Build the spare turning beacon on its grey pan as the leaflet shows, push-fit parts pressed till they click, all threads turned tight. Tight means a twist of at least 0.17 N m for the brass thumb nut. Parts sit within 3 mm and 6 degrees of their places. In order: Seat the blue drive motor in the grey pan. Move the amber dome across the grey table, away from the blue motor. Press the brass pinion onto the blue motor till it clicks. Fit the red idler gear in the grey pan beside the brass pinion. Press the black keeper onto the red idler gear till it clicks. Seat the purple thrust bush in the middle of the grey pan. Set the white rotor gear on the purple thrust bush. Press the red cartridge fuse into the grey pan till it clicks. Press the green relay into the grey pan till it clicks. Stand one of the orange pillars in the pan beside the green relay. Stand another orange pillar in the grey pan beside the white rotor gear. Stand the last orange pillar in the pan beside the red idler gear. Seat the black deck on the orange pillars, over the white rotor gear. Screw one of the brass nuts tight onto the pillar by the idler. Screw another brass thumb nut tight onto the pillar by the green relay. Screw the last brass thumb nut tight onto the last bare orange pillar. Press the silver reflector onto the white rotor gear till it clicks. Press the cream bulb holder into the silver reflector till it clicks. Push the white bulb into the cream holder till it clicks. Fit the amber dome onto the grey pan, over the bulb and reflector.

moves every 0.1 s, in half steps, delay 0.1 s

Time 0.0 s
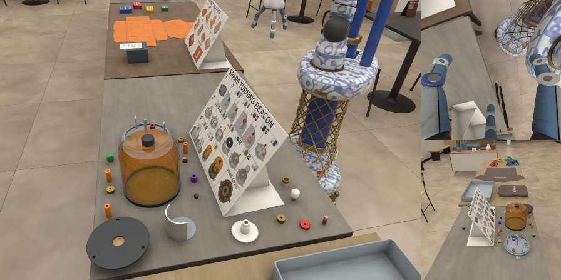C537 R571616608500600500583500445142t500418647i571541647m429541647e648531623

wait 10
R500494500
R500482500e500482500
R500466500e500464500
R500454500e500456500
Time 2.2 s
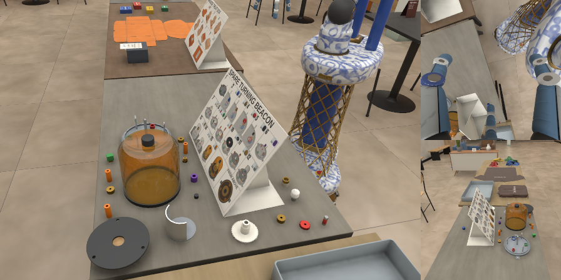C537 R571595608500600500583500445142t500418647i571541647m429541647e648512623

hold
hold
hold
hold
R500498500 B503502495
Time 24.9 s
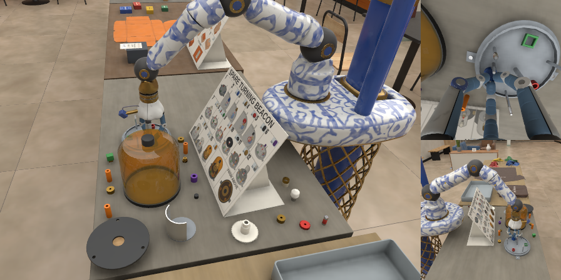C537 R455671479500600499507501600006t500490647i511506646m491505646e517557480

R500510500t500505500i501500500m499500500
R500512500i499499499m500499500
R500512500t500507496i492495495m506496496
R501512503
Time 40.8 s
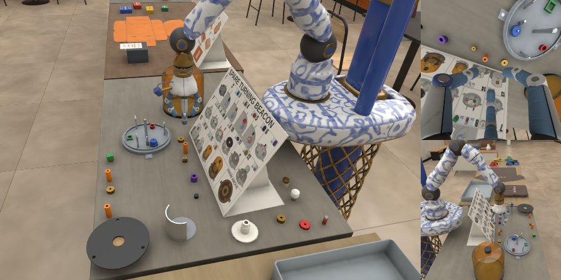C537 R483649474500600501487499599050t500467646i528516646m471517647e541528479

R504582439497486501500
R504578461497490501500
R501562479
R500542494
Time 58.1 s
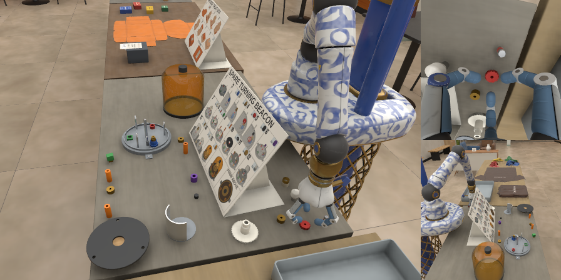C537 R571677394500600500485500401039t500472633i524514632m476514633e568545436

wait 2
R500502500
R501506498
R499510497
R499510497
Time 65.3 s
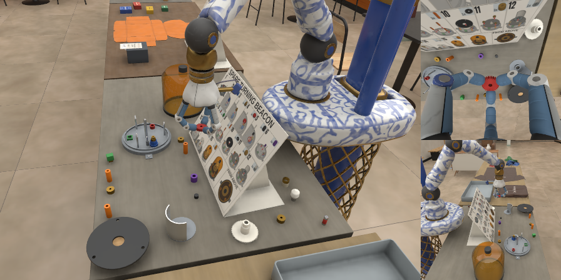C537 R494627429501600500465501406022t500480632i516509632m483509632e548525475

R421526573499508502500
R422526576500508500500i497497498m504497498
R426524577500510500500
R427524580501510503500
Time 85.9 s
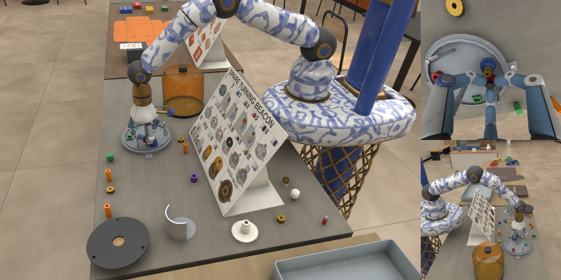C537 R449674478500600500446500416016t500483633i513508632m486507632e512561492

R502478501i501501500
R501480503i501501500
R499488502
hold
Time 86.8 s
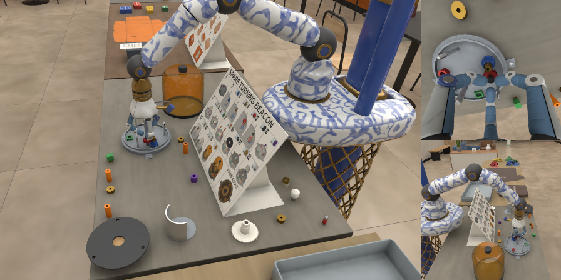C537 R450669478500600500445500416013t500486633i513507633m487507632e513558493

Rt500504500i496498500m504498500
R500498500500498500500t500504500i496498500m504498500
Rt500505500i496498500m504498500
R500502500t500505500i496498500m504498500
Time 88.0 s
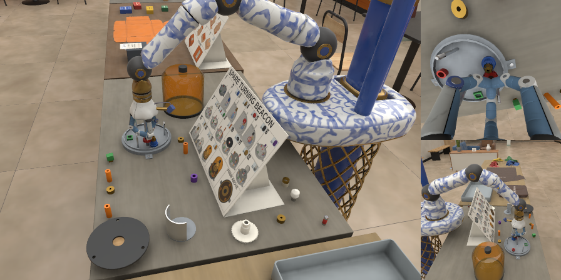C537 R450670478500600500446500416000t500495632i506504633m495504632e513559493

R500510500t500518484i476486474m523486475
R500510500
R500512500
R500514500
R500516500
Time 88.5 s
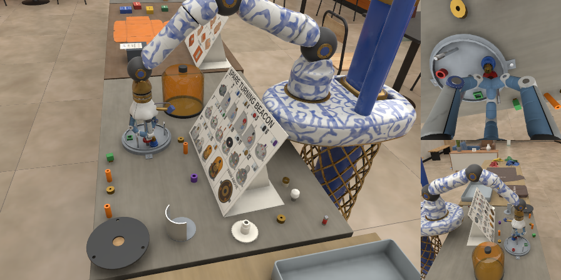C537 R450671478499600500446500416000t500495632i506504632m495504632e513560493

R500518500
R500520500501500498500i477486475m523486476
R500522500
hold
R502524501
hold
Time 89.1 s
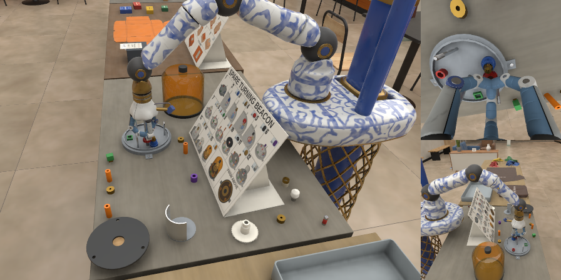C537 R450671478500600500446500416000t500495631i506504632m495504631e513560493

hold
hold
R500510500t500515487i479487479m520487479
R500502500501498498500t500505494i490493490m510493490
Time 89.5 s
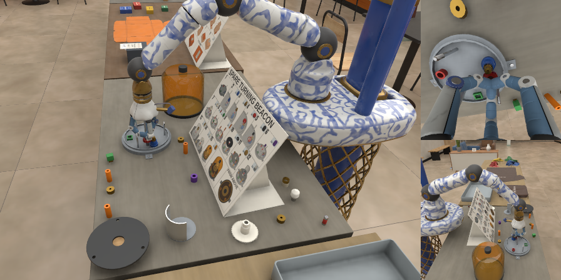C537 R450671478500600500446500416000t500495631i506504632m495504631e513560493

R500500500t500493500i504501499m496501499
Rt500489501i509505501m491505501
R500490500
R500478500500502500500t500494501m494504502
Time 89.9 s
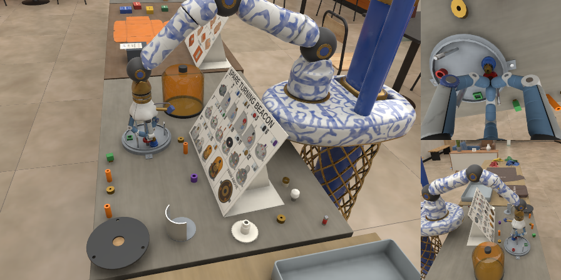C537 R450670478500600500447501415012t500485632i512507632m488507632e513559493

R500462500
R500450500
R500456500
R500472500
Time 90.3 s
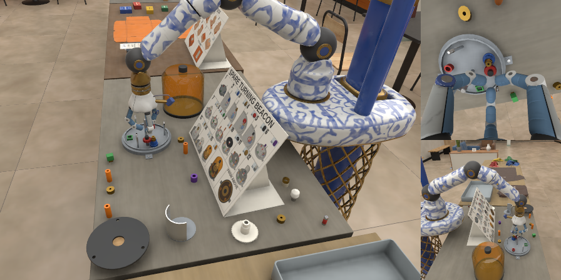C537 R450662478500600500446500416017t500483632i514508633m486508633e515555493

R500486500
hold
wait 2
Rt500497502i502502502m498501502
Rt500484511i514508511m486508511
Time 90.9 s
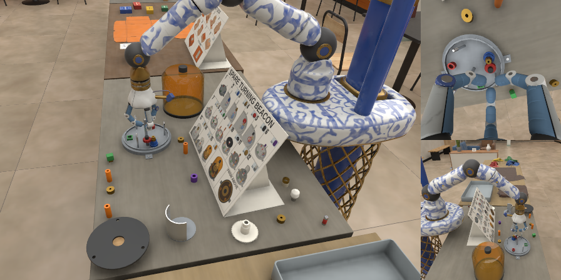C537 R450660478500600500446501416017t500483632i514508633m486508633e516553493

Rt500463517i535520517m465520517
Rt500446511i548528511m452528511
Rt500454502i542524502m458524502
Rt500472497
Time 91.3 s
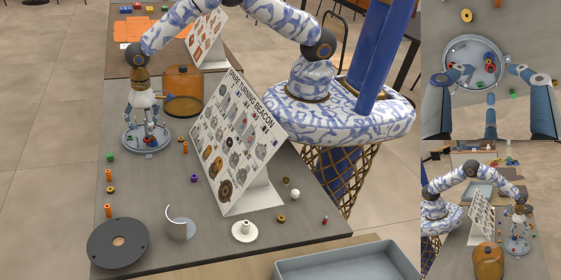C537 R450660478500600500446501416110t500436650i555532650m445532650e516553493

hold
hold
hold
R500488500t500510500i496497500m505497500
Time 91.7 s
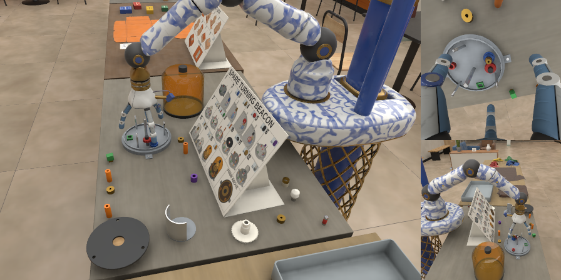C537 R450660478500600500446501416142t500418647i571541647m429541647e516553493

R500474500t500513500i491495500m510495500
R506452496500504500500t500512500i491495500m510494500
R512432490500512500500t500508499i491495499m509495499
R532426471500532500500t500506500i491495500m509495500
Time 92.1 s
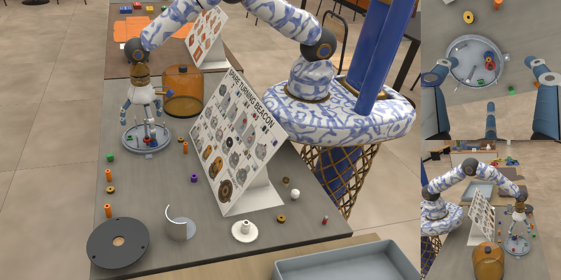C537 R450654477500600500445500416125t500430647i562536647m439536647e518550493

R549428454500550500500t500504500i491495500m510494500
R562440444500562500500t500505500i490495500m510494500
R566452437501568498500t500506500i491495500m510494500
R569458436501570498500t500507500i491495500m510494500
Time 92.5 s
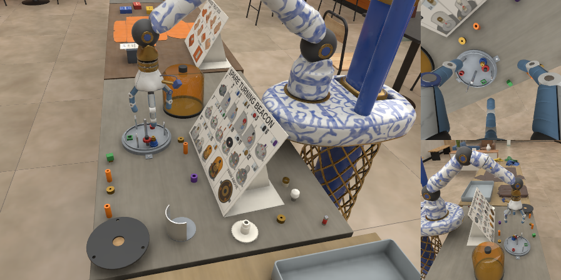C537 R459639469499600500421499439103t500437647i551530647m450529647e528537488

R569458436501568498500t500508500i490494500m510494500
R569458436501570498500t500508500i490494500m510494500
R569460436501570498500t500508500i490494500m511494500
R569464436501570498500t500508500i489494500m511494500
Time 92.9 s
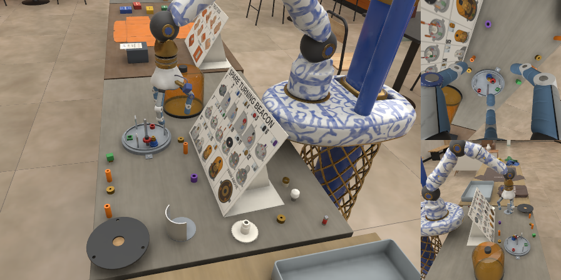C537 R474630455499600500401499486079t500447647i540523647m462522647e541528480

R568472438500568500500t500511500i489494500m511494500
R562504444500562500500t500512500i489493500m506496500
R549540454501552498500t500512500i495497500m505497500
R527574474501530498500t500512500i495497500m504498500
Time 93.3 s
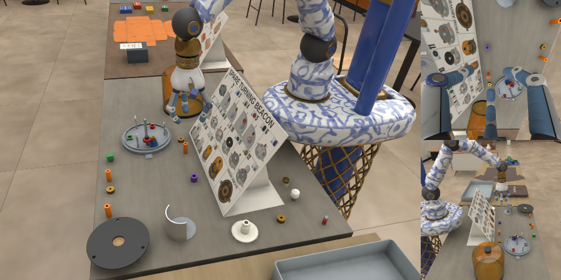C537 R489626441499600500406499535052t500460647i527516647m474515647e552523474

R509596493498510499500t500503500i497498499m502499499
R502606501498502499500t500508497i487492495m513493495
R499606502t500503500i499500500m501500500
R500602500t500504501m498501501
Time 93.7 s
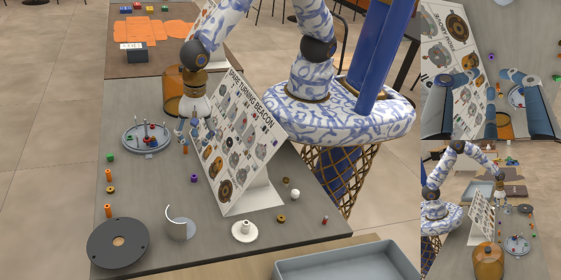C537 R492645438500600500412500548035t500470646i520512646m479512646e546530467

R502594501t500500501i504502501m496502501
R501574503499500502500t500502500i503501500m497501500
R499554502t500501500m499501501
R500532500
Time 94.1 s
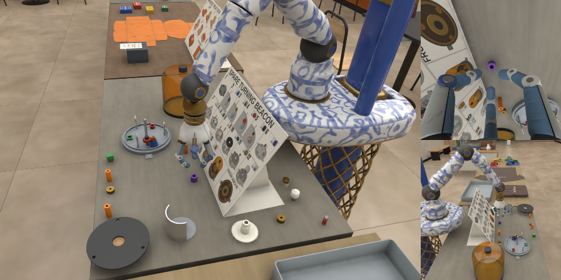C537 R492665438500600501412500548035t500473647i521512646m479512646e538540461

R500516500
hold
hold
hold
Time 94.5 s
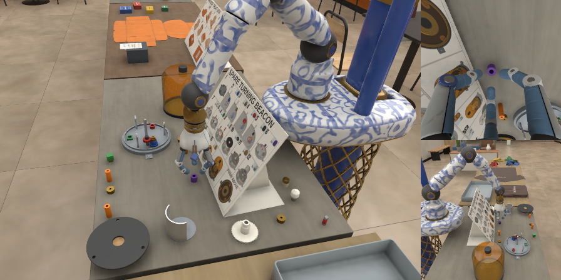C537 R492670438500600500412500548036t500474647i523513646m478513647e536543460

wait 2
R500508500
R499518497
R497530497
R499540497
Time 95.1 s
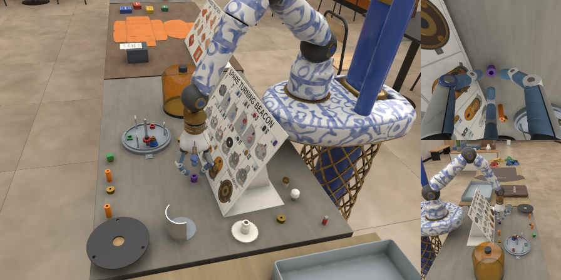C537 R492672437500600500412500548036t500474647i523513646m478513647e535544460

R500536500
R500524500
R500510500
hold
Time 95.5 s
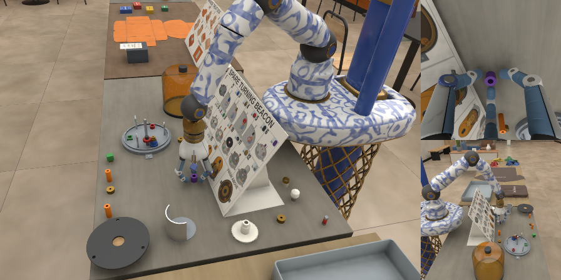C537 R492679437500600500412500548036t500474647i523513646m478513647e532549458

hold
Rt500503500i498499501m503498500
R500500500498498499500t500505500i496498501m505497500
Rt500505500i496498500m505497500
R500498500500498500500t500505500i495497500m505497500
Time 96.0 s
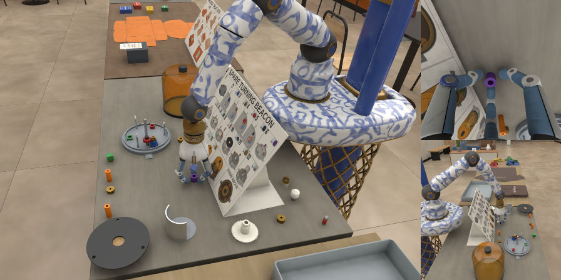C537 R492679437500600500412500547031t500476647i521512647m480512647e532549458

Rt500505500i495497500m505497500
Rt500505500i495497500m505497500
R500500500500498500500t500505500i495497500m505496500
Rt500501500i498499499m502498499
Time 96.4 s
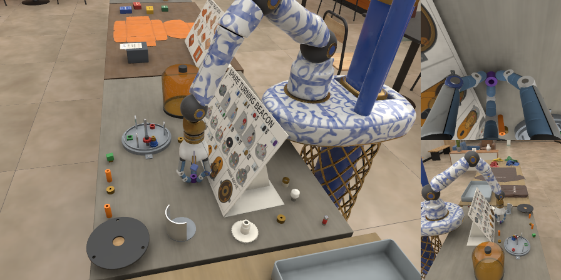C537 R492679437500600500412500547019t500483647i516509647m485509647e532549458

Rt500504498i494497497m506496496
Rt500507496i490494494m511494494
R500500500500498500500t500509495i488493493m512493493
R499498502
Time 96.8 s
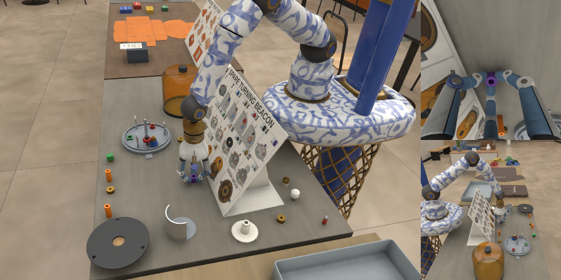C537 R492679437500600500411500546016t500484647i515508647m486508647e532549458

R499488502500502500500i489494494
R499472504m512495494
R488452515500486500500
R474440529500464500500
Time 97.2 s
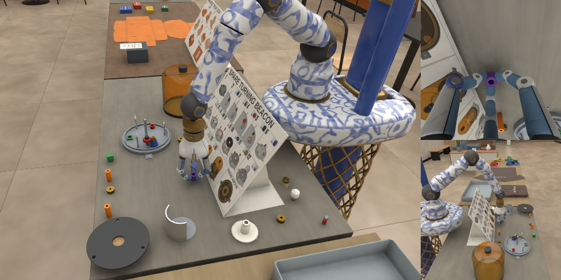C537 R491676437500600500411500546016t500484646i515508646m487507647e533547459

R462446545500446500500
R453460557501434498500
R448470559499426497500
R447472561498424499500
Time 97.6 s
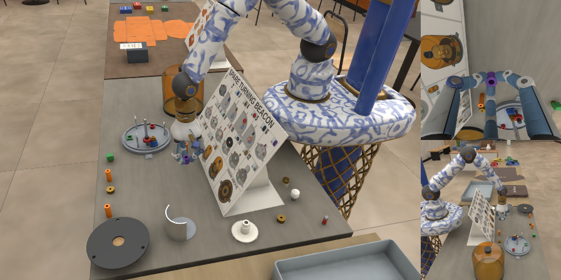C537 R484665446500600500401500511016t500484646i515508646m487507647e531541470

R447474561500426500500
R448474559500426500500
R448476559500426500500
R450474560500426500500
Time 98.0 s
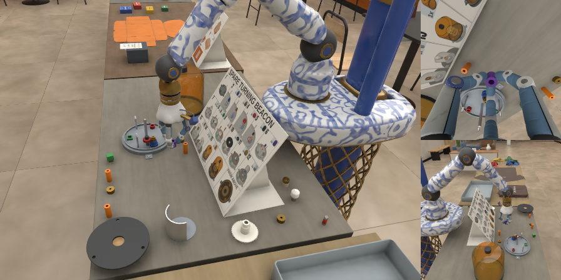C537 R473660460501600500410501456016t500484646i515508646m487508647e526541484

R450474560500426500500
R448476559497426501500
R447476561497426501500
R447474561499426502500
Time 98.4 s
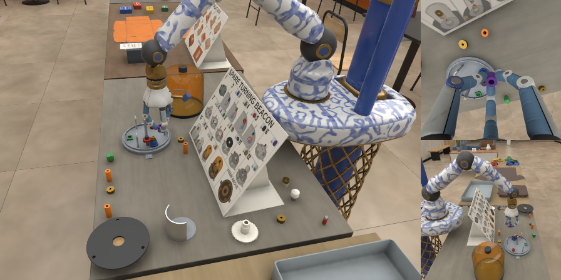C537 R462654473501600500446501416016t500484646i515508646m487508647e522543497

R450476558500426500500
R452480555500430500500
R462496544499446502500
R474510531499462502500
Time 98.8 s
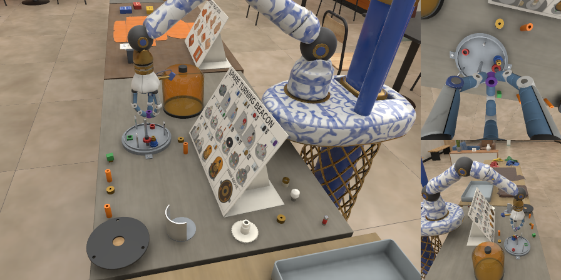C537 R451649486501600500498500400016t500484646i515508646m487508647e519548507

R487516517502480501500
R496514505500492500500
R500508500
hold
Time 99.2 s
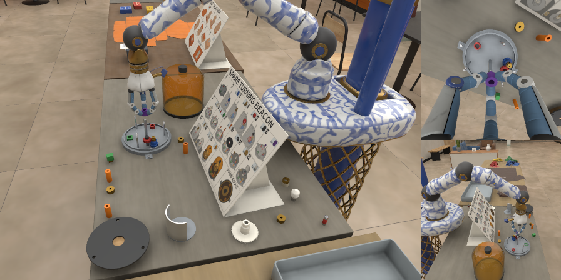C537 R447652490501600500516500401016t500484646i515508646m487508647e516553510

hold
hold
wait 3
R500500500t500508497i489493495m512495494
R499504502
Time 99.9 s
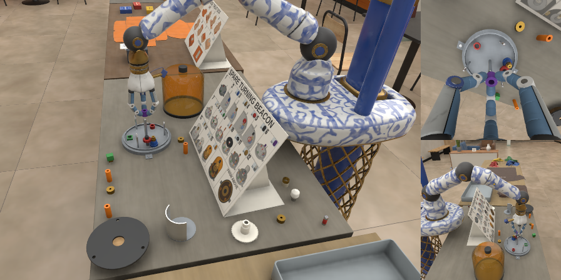C537 R447652490501600500516500401016t500484646i515508646m487508647e516552510

R497508501
R497508501
R497508501
R499508502
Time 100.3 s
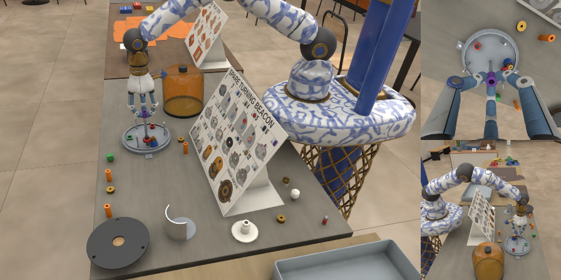C537 R447654490501600500516500401016t500484646i515508647m487508647e516554510

R500508500
R500508500
R500506500
R500504500
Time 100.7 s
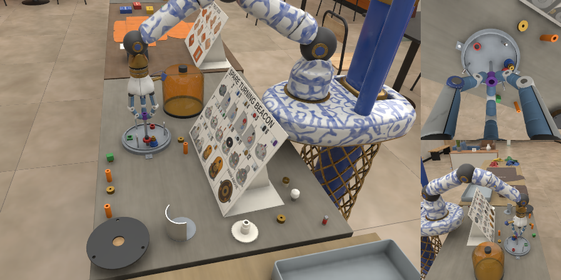C537 R447656490501600500516500401016t500484646i515508647m487508647e515555510

R500504500
R500504500
R500504500
R500504500
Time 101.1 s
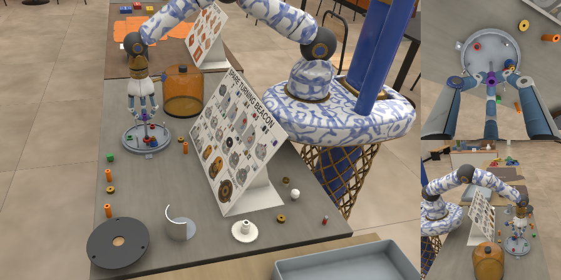C537 R447656490501600500516500401016t500484646i515508647m487508647e515555510

R500504500
R500504500
R500504500
Ri488494493m511494494
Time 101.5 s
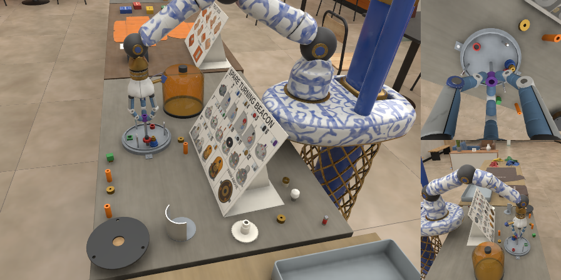C537 R447658490501600500516500401016t500484646i515508647m487508647e515556510

R500502500
R502502501
R502502501
hold
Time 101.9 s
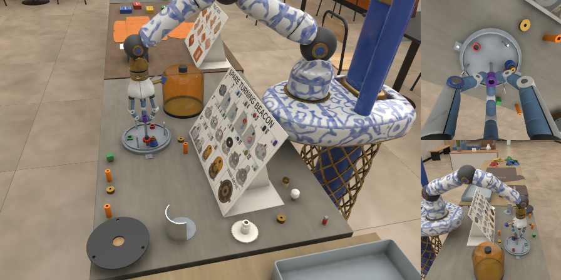C537 R447658490501600500516500401016t500484646i515508646m487508647e514556510

R500500500
hold
hold
R500504500
R500512500
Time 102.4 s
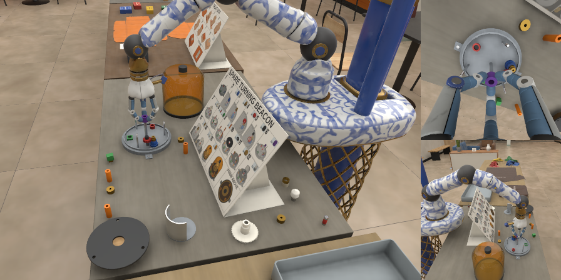C537 R447658491501600500516500401016t500484646i515508646m487508647e514556510

R500524500
R500534500
R500544500
R500548500
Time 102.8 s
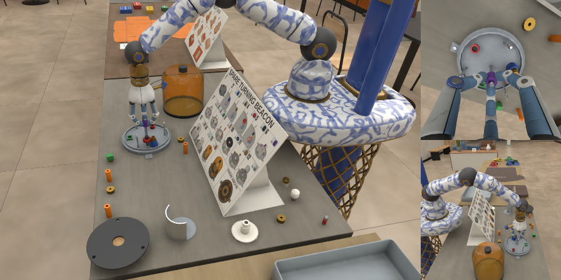C537 R447664491501600500516500401016t500484646i515508646m487508647e513559510

R500546500
R502538501
R502526501
R500516500
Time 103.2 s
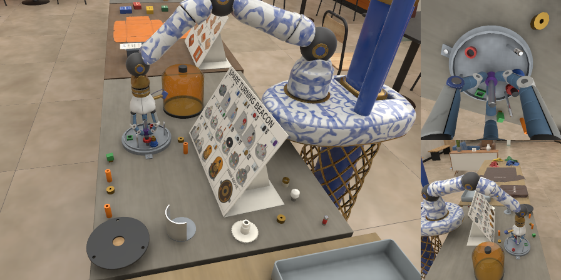C537 R447674491501600500516500401016t500484646i515508646m487508647e511565509

R500510500
hold
R500502500
R500502500
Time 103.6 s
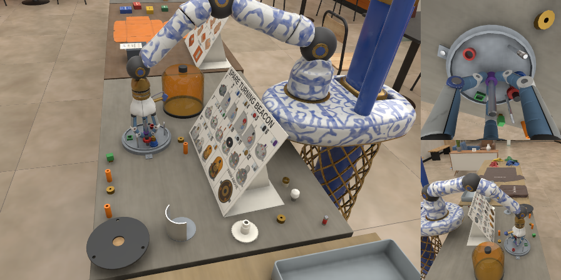C537 R447676491501600500516500401016t500484646i515508646m487508647e510566509

hold
hold
Rt500504498i494497497m506497497
R500500500500502500500t500501500i499500500m501500500
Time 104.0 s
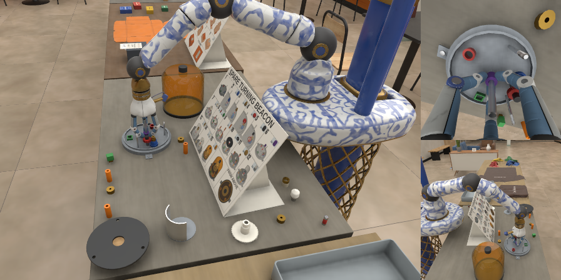C537 R447676491501600500516500401016t500484646i515508646m487508647e510566509

Rt500499500i501500500m499500500
Rt500498500i501501500m499501500
R500500500500502500500t500498500i501501500m498501500
Rt500497500i502501500m498501500
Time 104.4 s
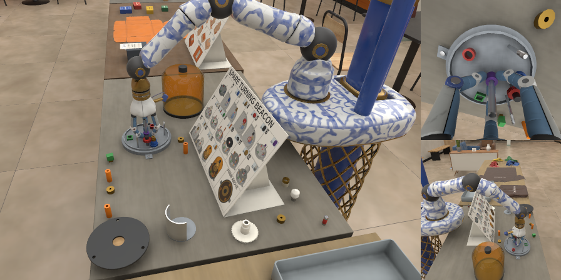C537 R447676491501600500515500401020t500482647i517509647m485509647e510566509

Rt500493500i507504500m492504500
R500498500t500493500i505503500
R500488500
R500474500500498500500
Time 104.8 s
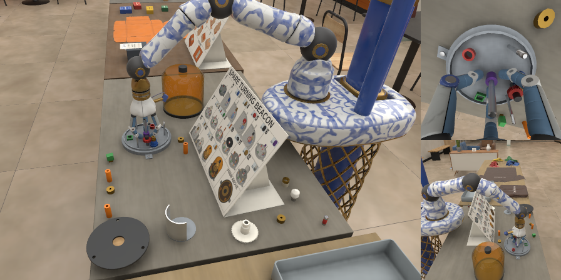C537 R447675491501600500514500401033t500475647i522512647m479512647e510566509

R500450500500496500500
R503428499500498500500
R510412491500502500500
R519410477500506500500
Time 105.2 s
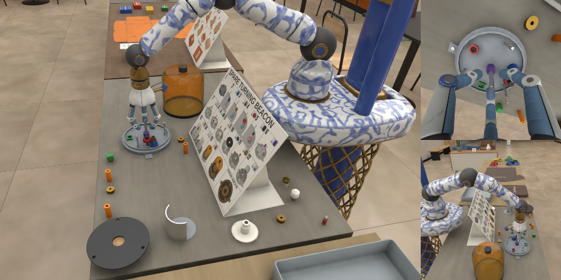C537 R447663490500600500515500401035t500474647i522513647m477513647e513560509

R537428452500512500500
R554452431501518498500
R564474420501522498500
R565484418501522498500
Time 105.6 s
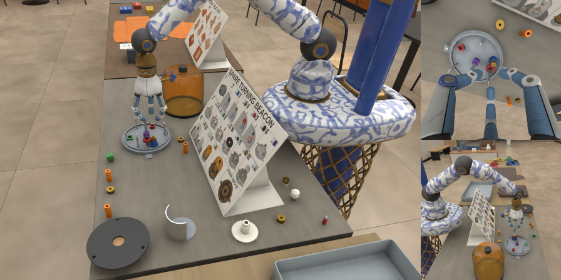C537 R456650479500600500505500400035t500474647i522513647m477513647e520546505

R568488416501522498500
R568490416501522498500
R568490416500522500500
R565490418500522500500
